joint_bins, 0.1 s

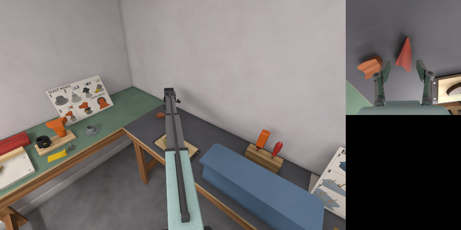R joints 46 88 244 214 0 -88 -122, 692 -656 43, 0 0 -100, -97 24 0, 63. Torso joints 637. Base. Camera 11 103 822, 52 -61 -60, -76 -65 0

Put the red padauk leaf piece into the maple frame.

128 127 128 128 128 129 128 169 128 128 128 128
